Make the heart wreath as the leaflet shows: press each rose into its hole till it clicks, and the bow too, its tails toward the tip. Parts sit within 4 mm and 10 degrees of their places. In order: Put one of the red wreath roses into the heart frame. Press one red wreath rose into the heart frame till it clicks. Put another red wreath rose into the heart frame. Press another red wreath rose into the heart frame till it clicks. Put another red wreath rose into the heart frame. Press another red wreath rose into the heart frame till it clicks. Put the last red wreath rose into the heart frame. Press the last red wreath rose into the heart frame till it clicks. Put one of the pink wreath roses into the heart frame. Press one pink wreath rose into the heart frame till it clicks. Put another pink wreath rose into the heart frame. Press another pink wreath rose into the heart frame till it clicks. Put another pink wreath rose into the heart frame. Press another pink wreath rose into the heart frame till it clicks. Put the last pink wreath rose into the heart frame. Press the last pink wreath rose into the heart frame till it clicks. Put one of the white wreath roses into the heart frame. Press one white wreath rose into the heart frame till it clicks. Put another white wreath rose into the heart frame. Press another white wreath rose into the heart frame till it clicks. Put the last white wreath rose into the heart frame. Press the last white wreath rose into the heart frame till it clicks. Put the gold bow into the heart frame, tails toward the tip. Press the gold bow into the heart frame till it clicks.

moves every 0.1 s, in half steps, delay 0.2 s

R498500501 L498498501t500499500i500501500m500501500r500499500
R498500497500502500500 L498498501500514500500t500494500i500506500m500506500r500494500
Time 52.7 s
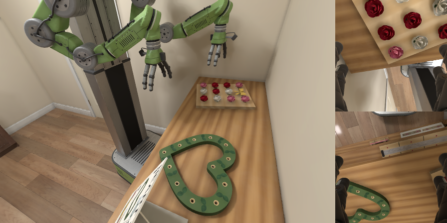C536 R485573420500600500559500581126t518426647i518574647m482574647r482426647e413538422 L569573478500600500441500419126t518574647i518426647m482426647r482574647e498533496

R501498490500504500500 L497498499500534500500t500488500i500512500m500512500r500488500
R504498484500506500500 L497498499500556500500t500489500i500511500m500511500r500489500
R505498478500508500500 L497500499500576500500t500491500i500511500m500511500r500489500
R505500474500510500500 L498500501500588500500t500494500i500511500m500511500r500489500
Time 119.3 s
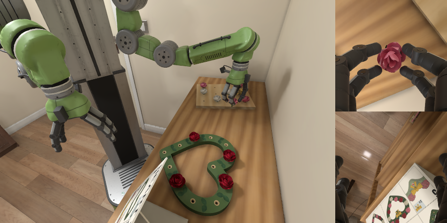C536 R437573331500600500598500519126t518426647i518574647m482574647r482426647e386537382 L570595401500600501584500554027t519522645i518479646m482479645r482521645e497544425

L461496405499510502500
L463496404499512502500
L464496405497512501500
L464496409498510499500
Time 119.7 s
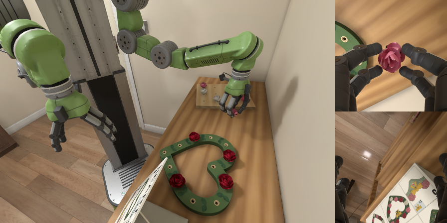C536 R437573331500600500598500519126t518426647i518574647m482574647r482426647e386537382 L562595379500600501588500547025t519521645i518480645m482480645r482520645e496542419

L467498416500510500500
L473496435499508502500
L480496454497504501500
L489498476t500497499i500504499m500504499r500495499
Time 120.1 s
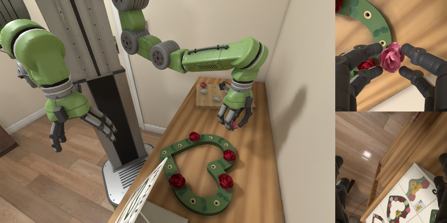C536 R437573331500600500598500519126t518426647i518574647m482574647r482426647e386537382 L554595358499600501592500539024t519520645i518481645m482480645r482520645e497540408

Lt500499500i500502500m500502500r500497500
hold
L498498503i500502499m500503499r500497499
L498500503t500495499i500506498m500507498r500494498
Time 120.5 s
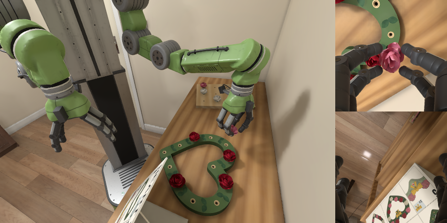C536 R437573331500600500598500519126t518426647i518574647m482574647r482426647e386537382 L553595355500600500592500539024t519521645i518480646m482480645r482520646e497540407

L497514505500502500500
L493532510i500505499m500506499
L493548514
L493554514i500506499
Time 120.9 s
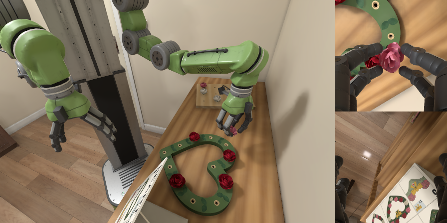C536 R437573331500600500598500519126t518426647i518574647m482574647r482426647e386537382 L553597356499600500593500538023t519520645i518481645m482481645r482520645e497540408

L493550510
L498538503
L499530502
L499524502
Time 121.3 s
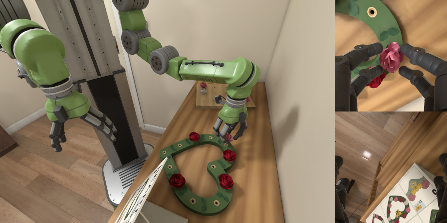C536 R437573331500600500598500519126t518426647i518574647m482574647r482426647e386537382 L552609358499600500593501538022t519519645i518481646m482481646r482520645e495546409

L497512501
hold
hold
Lt500498500i500504499m500504499r500496499
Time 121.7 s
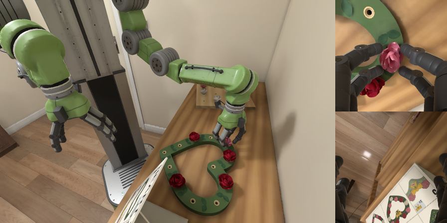C536 R437573331500600500598500518126t518426647i518574647m482574647r482426647e386537382 L552612358499600500593500538022t519519645i518481646m482481646r482519645e495547410

L499500502t500499500i500501500m500501500r500499500
Lt500501500i500499500m500499500r500501500
Li500499500m500499500r500501500
Lt500502500i500498500m500498500r500502500
Lt500503500i500497500m500497500r500503500
Lt500506500i500493500m500493500r500506500
Lt500509500i500490500m500491500r500509500
Lt500508501m500492501r500508501
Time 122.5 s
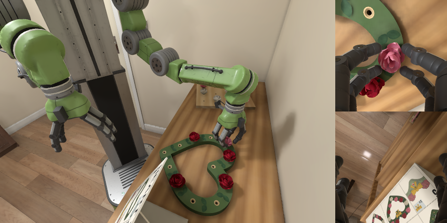C536 R437573331500600500598500519126t518426647i518574647m482574647r482426647e386537382 L552612358499600500593500538028t519522646i518478646m482478646r482522645e495547410

hold
Lr500503501
Li500499500
L499496502t500501500m500499500
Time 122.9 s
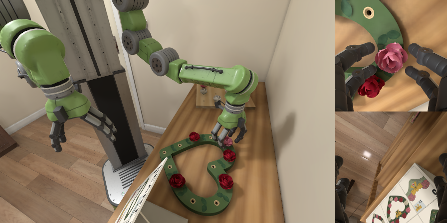C536 R437573331500600500598500519126t518426647i518574647m482574647r482426647e386537382 L552612358499600500593500538046t519531647i518469646m482469647r482531646e495547410

L499486502
L497476501
L497474501
Re501498498 L499476502e501500498
L499486502
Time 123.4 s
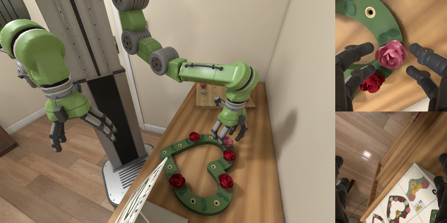C536 R437573331500600500598500519126t518426647i518574647m482574647r482426647e386537382 L552609358500600500592500538047t519532647i518469646m482468647r482531647e495546410

hold
hold
hold
Lt500494500i500505501m500506500r500494500
Lt500489500i500511501m500512500r500489500
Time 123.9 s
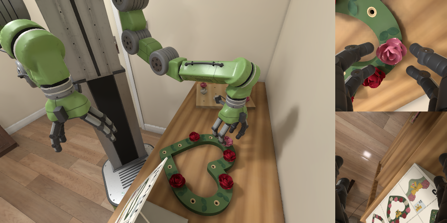C536 R437573331500600500598500519126t518426647i518574647m482574647r482426647e386537382 L552607358499600500592500538047t519532647i518469646m482468647r482532647e495546410

L499500502t500488500i500512500m500512500r500488500
L499502502t500488500i500513500m500513500r500488500
Lt500497499i500505499m500505499r500495499
L497500501t500493498i500510497m500510497r500490497
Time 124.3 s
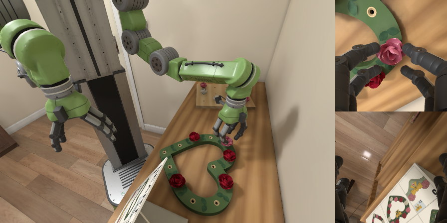C536 R437573331500600500598500519126t518426647i518574647m482574647r482426647e386537382 L552607358499600500592500538022t519519647i518481647m482481647r482519647e495546410

L497500501t500497500i500503500m500503500r500497500
L497502501t500497499i500504499m500504499r500497499
L499508502t500495499i500507498m500507498r500494498
L499516502t500492497i500512495m500512495r500489495
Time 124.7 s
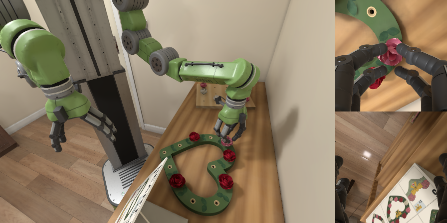C536 R437573331500600500598500519126t518426647i518574647m482574647r482426647e386537382 L552608358500600500593500538011t519514646i518487646m482487646r482513646e495546410

L499526502m500511496r500489496
L499534502
L501534503i500511497r500495499
hold
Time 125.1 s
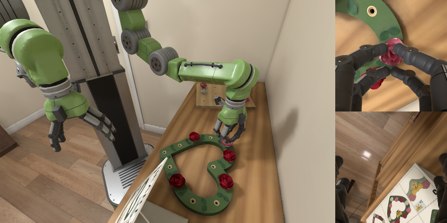C536 R436572331500600500598500519126t518426647i518574647m482574647r482426647e386537382 L552608357501600499593500538005t519510644i518489644m482492643r482506642e495547409

hold
L501510506t499498500i500507498m500504499r500499500
L503484507502498501500t499508502i500495501m500492502r500510502
L510448514500494500500t499520503i500479504m500479504r500523504
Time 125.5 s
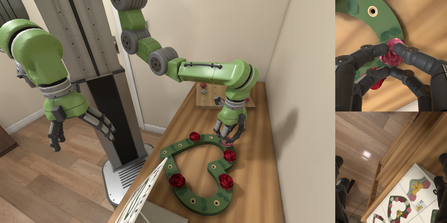C536 R436572331501600500598499518126t518426647i518574647m482574647r482426647e386537382 L551608357500600500593500538003t519510644i518491644m482493643r482506643e495547409

L516422530500490500500t500522502i500474503m500475503r500525503
L531442559500482500500
L546476580500474500500
L556494589500470500500
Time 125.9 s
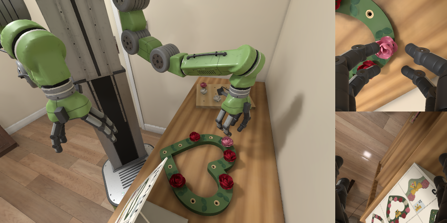C536 R438573330500600500598500519126t518426647i518574647m482574647r482426647e386537382 L555598362500600500590500543040t518529647i518473647m482473647r482527646e495543411

L561500590500468500500i500499500m500499500
L559502589500468500500
L556502589500470500500
L556498589501470498500
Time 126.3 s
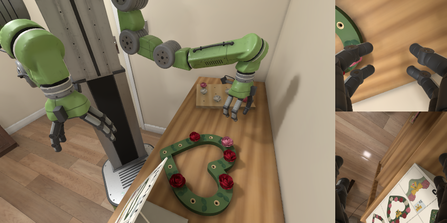C536 R437573331500600500598500519126t518426647i518574647m482574647r482426647e386537382 L569597384499600499576501565049t519532646i518467646m482467647r482532647e500542418

L555498591503470499500
L555498591501468498500
L556500589501468498500
L559500589501470498500
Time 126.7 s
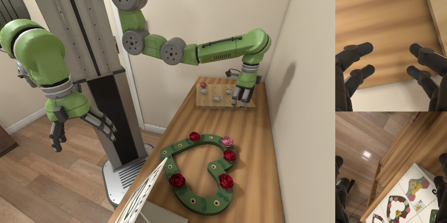C536 R437572331500600500598500519126t518426647i518574647m482574647r482426647e386537382 L581597404499600499559501581049t519532646i518467646m482467647r482532647e508540424

L557498588501470498500
L554498586501470498500
L550498581501472498500
L538498563501478498500
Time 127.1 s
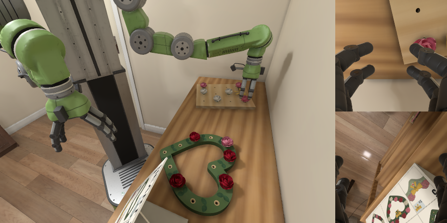C536 R437573331500600500598500519126t518426647i518574647m482574647r482426647e386537382 L593597421499600499541501591049t519532646i518467646m482467647r482532647e515538429

L525498545501486498500
L512498522501492498500
hold
hold
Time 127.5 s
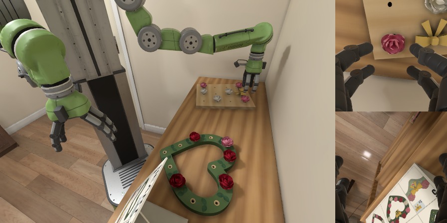C536 R437573331500600500598500519126t518426647i518574647m482574647r482426647e386537382 L601597434499600499527501596049t519532646i518467646m482467647r482532646e524534434

hold
hold
L497516501
L497534501
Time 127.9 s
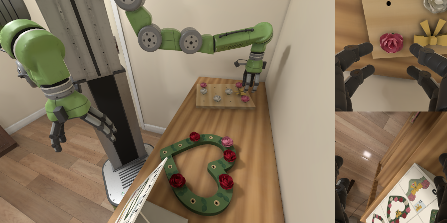C536 R437573331500600500598500518126t518426647i518574647m482574647r482426647e386537382 L601597433499600500527500596049t519532646i518467646m482467647r482532647e524534434

L497550501
L497556501
L497550501
L499534502
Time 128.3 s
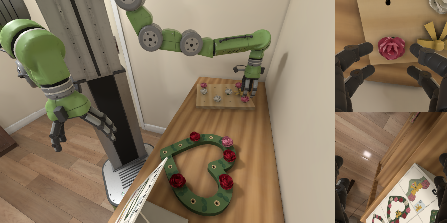C536 R437573331500600500598500519126t518426647i518574647m482574647r482426647e386537382 L600608433499600500527500596049t519532646i518467646m482467647r482532647e524537434

L497518501
hold
hold
hold
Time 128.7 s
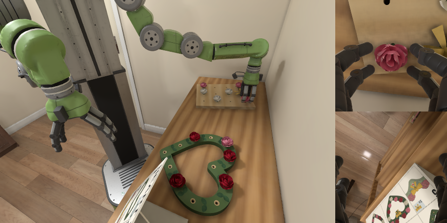C536 R437573331500600500598500519126t518426647i518574647m482574647r482426647e386537382 L601613433499600500527500596049t519532646i518467646m482467647r482532646e524539434

hold
Lt500497500i500502500m500503500r500497500
Lt500492500i500508500m500508500r500492500
Lt500492500i500508500m500508500r500492500
Lt500496499i500506499m500506499r500494499
Lt500494498i500510497m500510497r500490497
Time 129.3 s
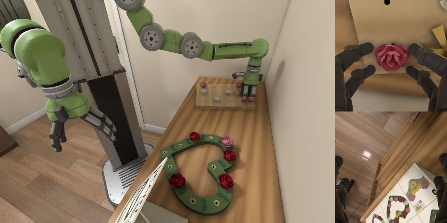C536 R437573331500600500598500519126t518426647i518574647m482574647r482426647e386537382 L601613433500600500527500596043t519529646i518470646m482470647r482530647e524539434

Lt500491497i500513496m500513496r500488496
L497494501t500495499i500507499m500507499r500494499
L497474501m500506499
L496450499
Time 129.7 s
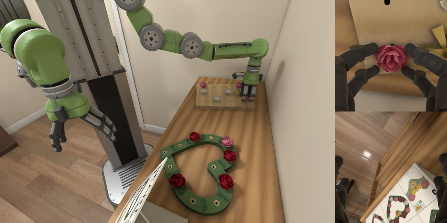C536 R437573331500600500598500519126t518426647i518574647m482574647r482426647e386537382 L601613433500600500527500596033t519525646i518475645m482476646r482524645e524539434

L487428491
L474420478t500495498m500506498r500494498e477488492
L449444457i500507498m500507498r500493498e458506484
L428476438t500494498i500508497m500508497r500491497
